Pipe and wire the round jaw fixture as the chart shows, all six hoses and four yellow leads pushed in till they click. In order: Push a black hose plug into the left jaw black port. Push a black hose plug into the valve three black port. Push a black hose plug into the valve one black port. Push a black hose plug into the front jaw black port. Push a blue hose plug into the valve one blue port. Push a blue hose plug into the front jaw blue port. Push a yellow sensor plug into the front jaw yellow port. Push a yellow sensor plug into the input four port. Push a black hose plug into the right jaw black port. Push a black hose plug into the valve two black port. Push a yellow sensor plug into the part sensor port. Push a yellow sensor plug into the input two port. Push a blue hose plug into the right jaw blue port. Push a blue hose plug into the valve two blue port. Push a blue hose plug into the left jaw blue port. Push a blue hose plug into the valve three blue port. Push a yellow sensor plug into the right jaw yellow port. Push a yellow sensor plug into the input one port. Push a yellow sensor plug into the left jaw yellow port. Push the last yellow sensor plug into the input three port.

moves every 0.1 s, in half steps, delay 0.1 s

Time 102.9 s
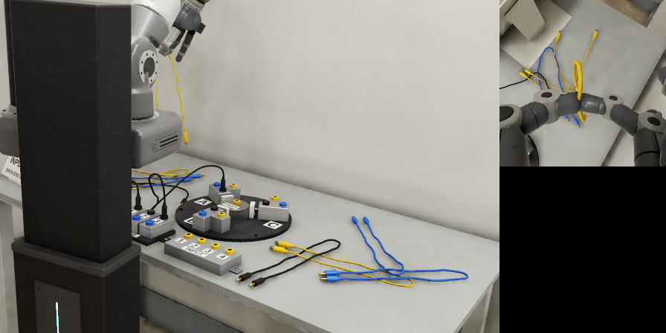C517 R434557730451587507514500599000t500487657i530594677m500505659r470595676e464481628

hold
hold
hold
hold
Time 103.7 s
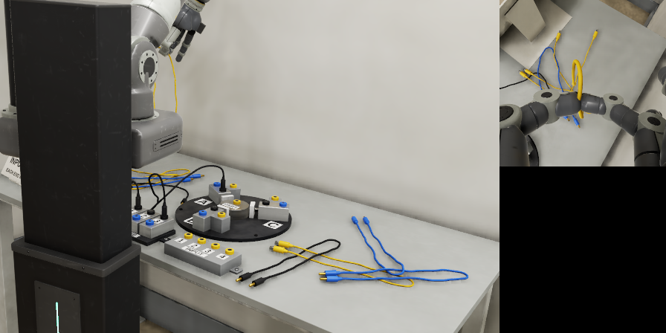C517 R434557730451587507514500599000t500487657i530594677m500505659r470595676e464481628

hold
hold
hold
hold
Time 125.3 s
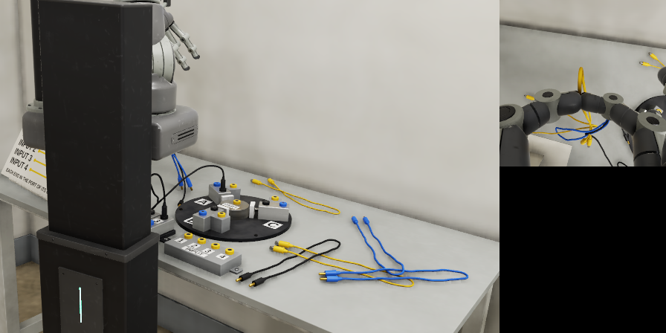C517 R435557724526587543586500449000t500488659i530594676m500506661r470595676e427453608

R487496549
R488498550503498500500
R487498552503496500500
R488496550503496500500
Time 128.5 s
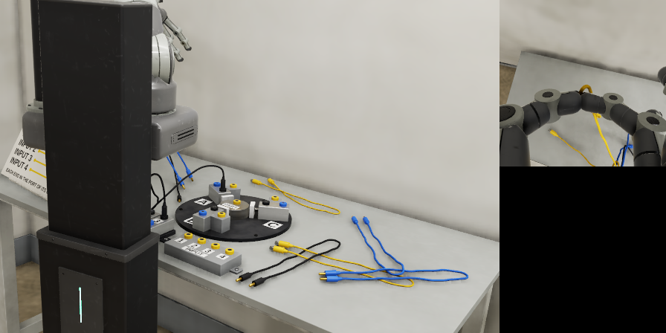C517 R425556762523585548590500456000t500487659i530594676m500506661r470595676e421471635

hold
hold
hold
hold
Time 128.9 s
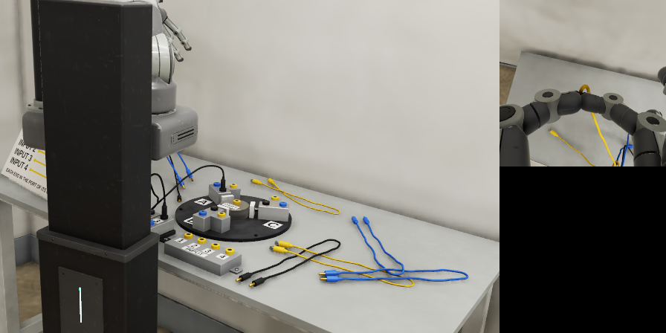C517 R425556762523585548590500456000t500487659i530594676m500506661r470595676e421471635

hold
hold
hold
hold
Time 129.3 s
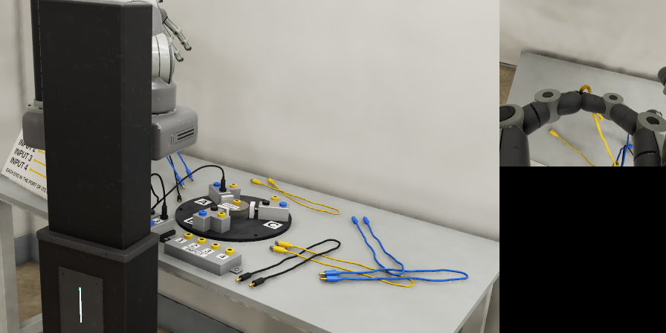C517 R425556762523585548590500456000t500487659i530594676m500506661r470595676e421471635

hold
hold
hold
hold
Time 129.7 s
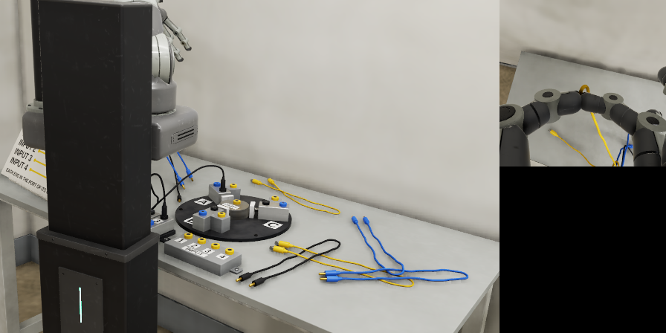C517 R425556762523585548590500456000t500487659i530594676m500506661r470595676e421471635

hold
hold
hold
hold
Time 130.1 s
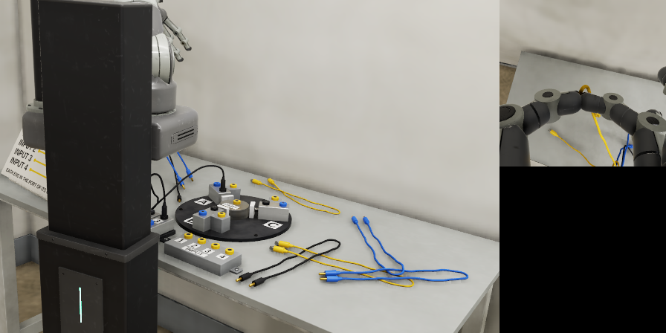C517 R425556762523585548590500456000t500487659i530594676m500506661r470595676e421471635

hold
hold
hold
hold
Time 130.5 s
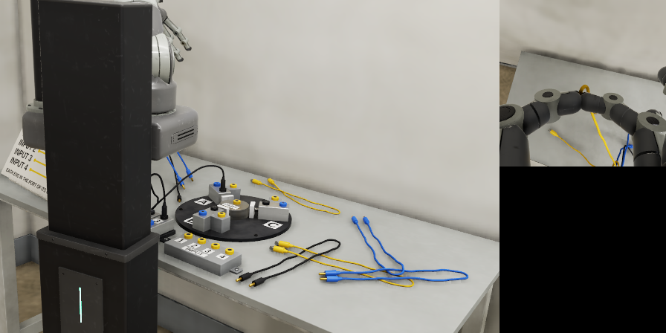C517 R425556762523585548590500456000t500487659i530594676m500506661r470595676e421471635

hold
hold
hold
hold
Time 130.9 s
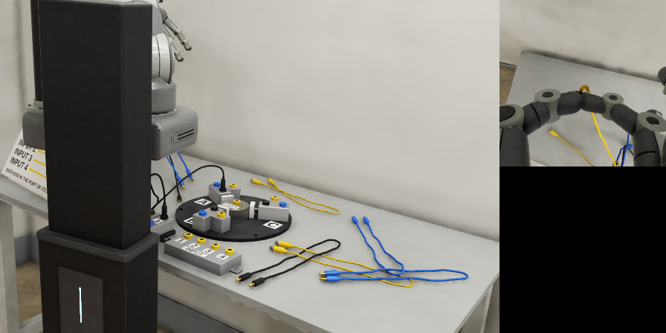C517 R425556762523585548590500456000t500487659i530594676m500506661r470595676e421471635

hold
hold
hold
hold
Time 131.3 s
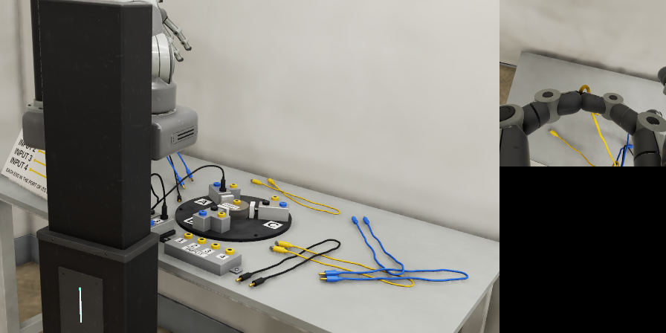C517 R425556762523585548590500456000t500487659i530594676m500506661r470595676e421471635

hold
hold
hold
hold
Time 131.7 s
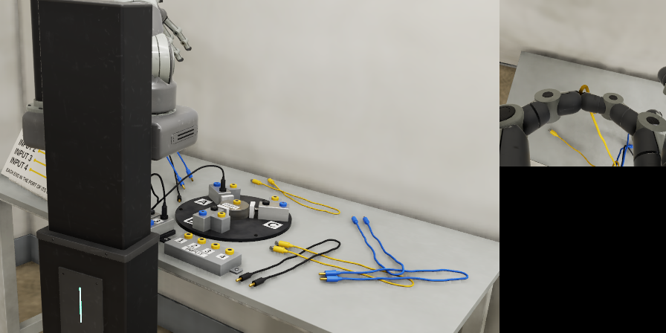C517 R425556762523585548590500456000t500487659i530594676m500506661r470595676e421471635

hold
hold
hold
hold
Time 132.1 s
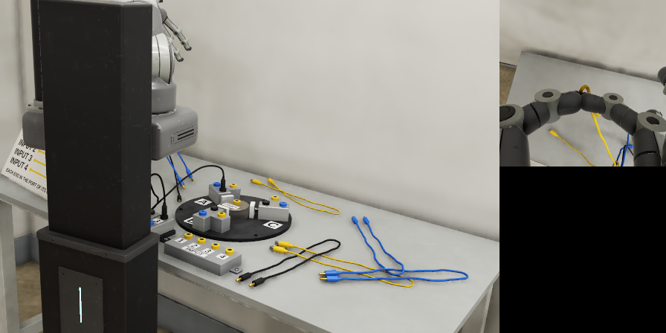C517 R425556762523585548590500456000t500487659i530594676m500506661r470595676e421471635

hold
hold
hold
hold
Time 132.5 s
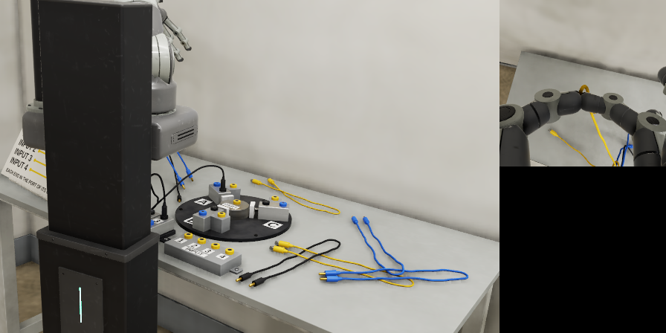C517 R425556762523585548590500456000t500487659i530594676m500506661r470595676e421471635

hold
hold
hold
hold
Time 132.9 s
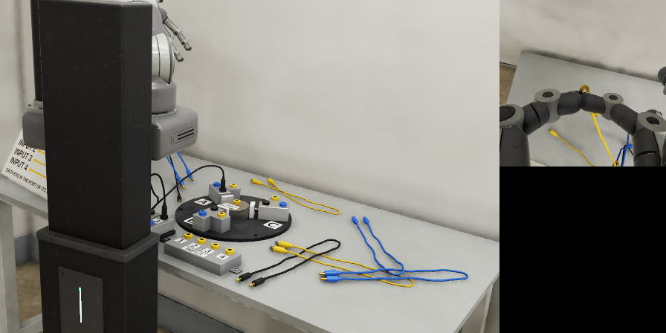C517 R425556762523585548590500456000t500487659i530594676m500506661r470595676e421471635

hold
hold
hold
hold
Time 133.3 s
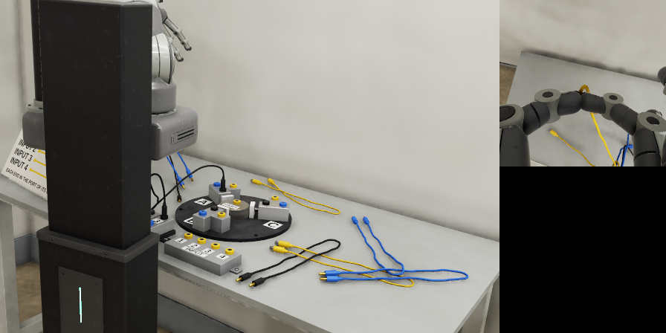C517 R425556762523585548590500456000t500487659i530594676m500506661r470595676e421471635

hold
hold
hold
hold
